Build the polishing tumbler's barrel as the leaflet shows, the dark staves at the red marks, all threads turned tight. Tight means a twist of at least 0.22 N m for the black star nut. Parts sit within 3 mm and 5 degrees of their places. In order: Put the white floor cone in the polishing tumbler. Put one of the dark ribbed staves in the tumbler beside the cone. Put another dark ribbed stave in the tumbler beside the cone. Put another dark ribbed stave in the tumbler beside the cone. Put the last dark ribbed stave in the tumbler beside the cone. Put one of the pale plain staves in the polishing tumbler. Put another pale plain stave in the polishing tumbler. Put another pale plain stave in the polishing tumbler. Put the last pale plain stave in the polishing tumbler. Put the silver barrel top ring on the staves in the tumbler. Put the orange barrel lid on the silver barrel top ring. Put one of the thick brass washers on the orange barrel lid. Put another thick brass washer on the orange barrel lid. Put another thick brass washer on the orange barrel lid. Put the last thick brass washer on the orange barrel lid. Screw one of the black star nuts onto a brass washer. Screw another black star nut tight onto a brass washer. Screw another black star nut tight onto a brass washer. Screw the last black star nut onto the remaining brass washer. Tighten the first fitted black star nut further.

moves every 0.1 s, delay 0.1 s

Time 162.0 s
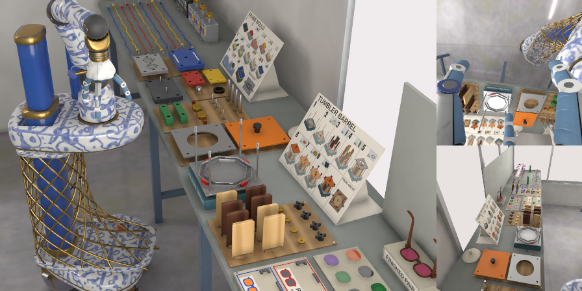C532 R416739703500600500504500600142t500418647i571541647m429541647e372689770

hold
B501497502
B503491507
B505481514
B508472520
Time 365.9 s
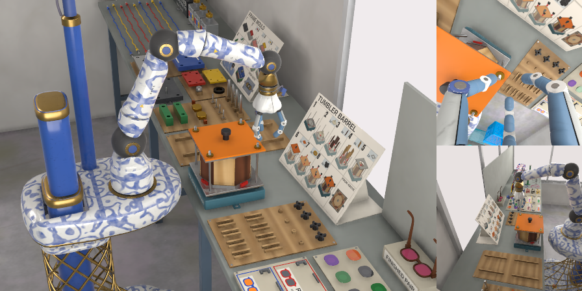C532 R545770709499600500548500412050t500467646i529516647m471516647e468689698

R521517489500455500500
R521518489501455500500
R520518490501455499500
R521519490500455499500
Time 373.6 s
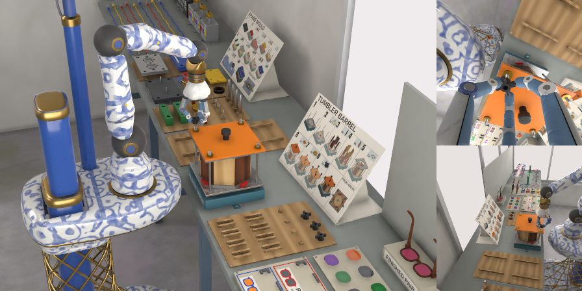C532 R486773738499600500598500522024t500479646i517509646m483510646e427682690

R501506501499500501500
R501507501
R500507500500500501500
R500507500
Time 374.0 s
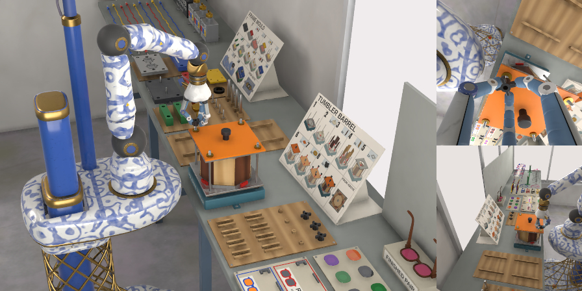C532 R487776738498600499598502522024t500479646i517509646m483510646e430682691

R500507500
R500507500500503500500
R500505499500508500500m523482484
R500503499500516500500
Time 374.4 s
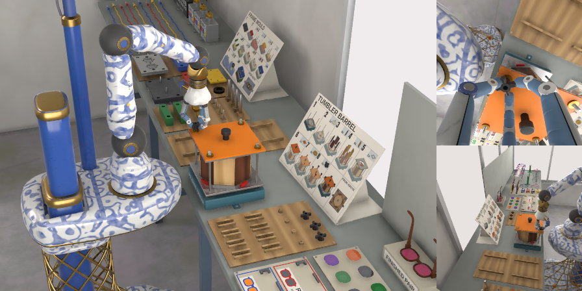C532 R487779738498600499598502519024t500479646i517509646m483510646e431682691

R500502499500524500500
R500501498500527500500
R499501499500526500500
R499502499500520500500
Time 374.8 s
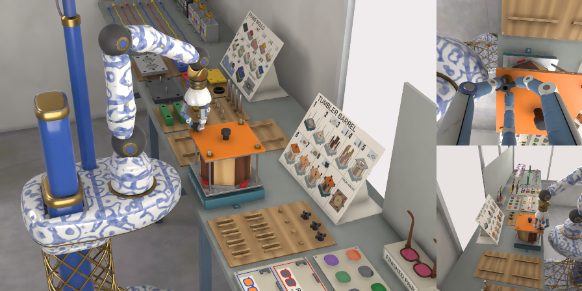C532 R487779737498600500598502479024t500479646i517509646m483510646e430682691

R500501499500512500500
R500501500500505500500
R500502500500502500500
hold
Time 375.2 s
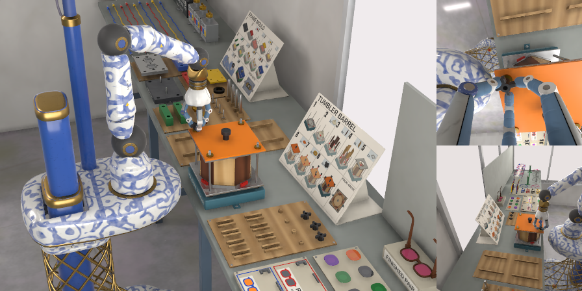C532 R487779737498600500595502469024t500479646i517509646m483509646e430682691

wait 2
R500501500t500512494i488491493m512490493
Rt500501500i499500500m501500500
R501501500500499499500t500499500i501500500m499500500
Rt500499500i501501500m499501500
R502500500500499499500t500499500i501501500m498501500
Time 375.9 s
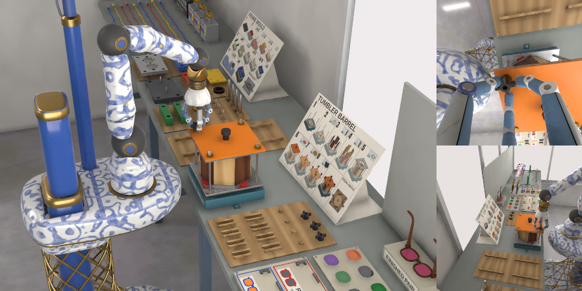C532 R487779737499600500595501469028t500476647i519510646m482510646e430682691

R503499500500499499500t500498500i502501500m498501500
R502499500500498499500t500492499i507505500m492505500
R502499500t500490499i509506500m491505500
R503499502t500490499
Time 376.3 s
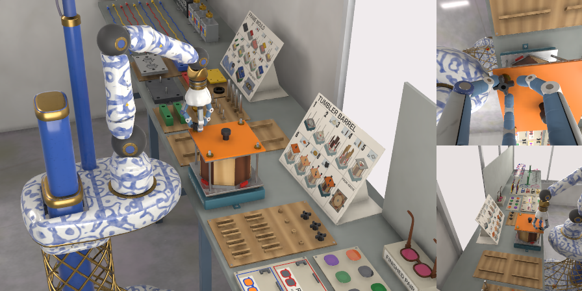C532 R488779737500600500596500471038t500471647i523512646m477513646e430682691

R504500505t500497500m496503500
R507500507t500502500
R511500507
R515500504
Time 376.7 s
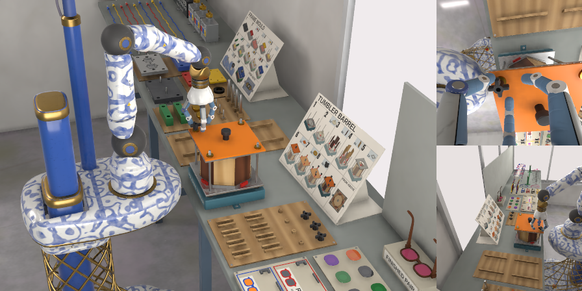C532 R490778739500600500596500471051t500464646i528516646m472516646e432682692

R516501499t500503500
R515500493500500499500t500504500
R512500488
R506500485t500505499
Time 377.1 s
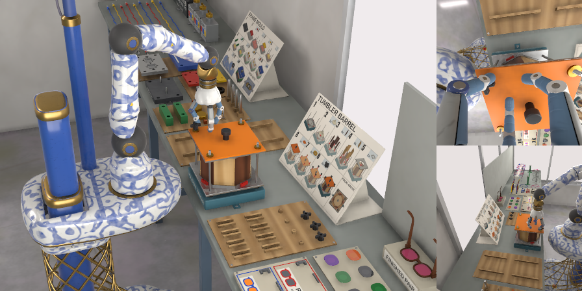C532 R497779737500600500596500471051t500465647i529516646m472517646e438682693

R499501483t500505499
R492500484
R488500487
R485500493t500498500
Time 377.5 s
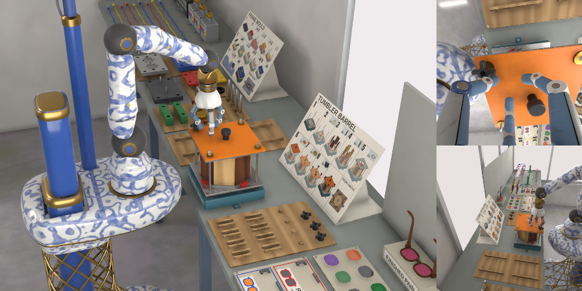C532 R496779732501600501596500471047t500472646i529516646m472517646e434682692

R483500500t500496501e483501501
R484501506t500495501e488501502
R488501511t500494502e496501501
R494500516t500494501
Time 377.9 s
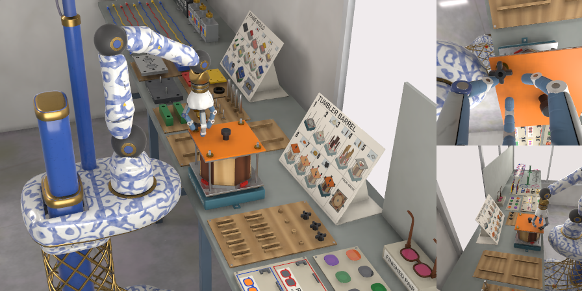C532 R489779732501600500596499471047t500471646i529516646m472517646e427682691

R499500517t500495501
R505500515t500495501
R511500513
R515500507
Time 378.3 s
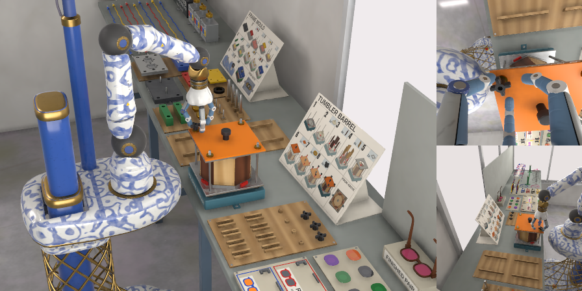C532 R489779738500600500596500471052t500464647i529516646m472517646e431682692

R517500501t500502500
R516500495
R513500490t500505499
R507500486t500506498
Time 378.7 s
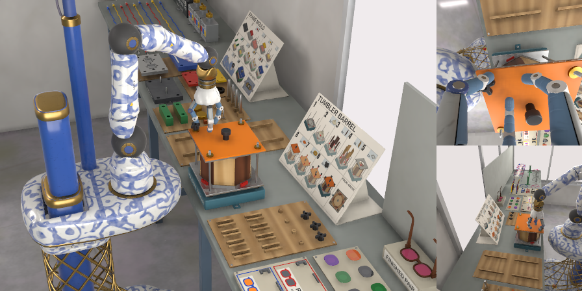C532 R496779739500600500596500471053t500461648i529516646m472517646e438682693

R502501482t500507498
R495501482t500505499
R489500485t500502500
R485500491
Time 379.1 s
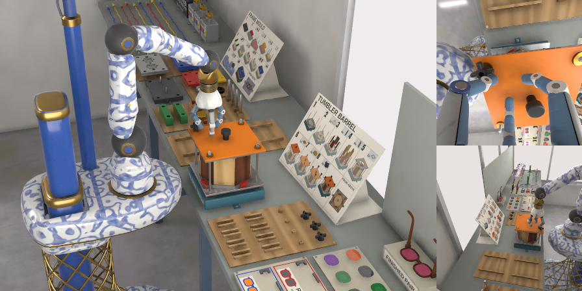C532 R496779732501600501596500471048t500470646i529516646m472517646e435682692

R483500498
R484500504t500496501
R487500509t500495501
R491501514t500494501
